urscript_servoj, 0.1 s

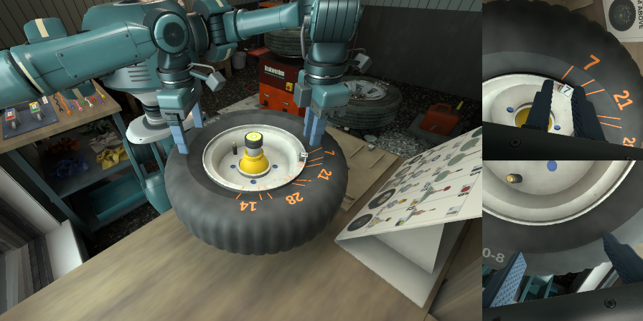R joints 99 23 -84 113 -79 95 -135, 355 -35 241, 0 0 -100, 72 -70 0, 90. L joints 102 32 -93 80 -80 95 -65, 531 164 247, 0 0 -100, 91 -41 0, 22. Torso joints 435. Base. Camera 780 -166 526, -64 39 -66, 56 83 -6
servoj([1.7266, 0.4093, -1.4718, 1.9704, -1.3724, 1.6591, -2.3621]) # right
rq_move(45) # right
servoj([1.7757, 0.5526, -1.6208, 1.3955, -1.4049, 1.6588, -1.1424]) # left
rq_move(203) # left
set_torso([0.435])
set_base([0.000, 0.000, 0.0000])

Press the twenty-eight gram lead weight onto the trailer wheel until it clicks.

servoj([1.8123, 0.6073, -1.6710, 1.4173, -1.3751, 1.6467, -0.7192]) # left
